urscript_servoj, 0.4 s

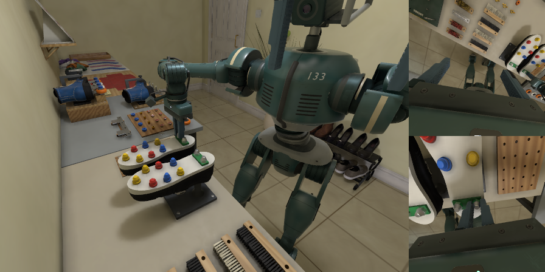R joints 80 70 -70 130 -86 100 71, 340 -270 171, 0 0 -100, -20 -98 0, 16. L joints 148 14 -131 59 -34 105 -149, 470 151 482, 0 0 -100, 0 -100 0, 110. Torso joints 367. Base. Camera 728 203 527, -63 -58 -52, -68 74 1
servoj([1.3911, 1.2229, -1.2285, 2.2649, -1.5053, 1.7416, 1.2348]) # right
rq_move(218) # right
servoj([2.5868, 0.2479, -2.2828, 1.0290, -0.5883, 1.8395, -2.5938]) # left
rq_move(0) # left
set_torso([0.367])
set_base([0.000, 0.000, 0.0000])

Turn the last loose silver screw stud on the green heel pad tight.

servoj([1.3759, 1.2216, -1.2125, 2.2623, -1.5087, 1.7426, 2.0233]) # right
rq_move(255) # right
servoj([2.5859, 0.2479, -2.2830, 1.0287, -0.5887, 1.8387, -2.5942]) # left
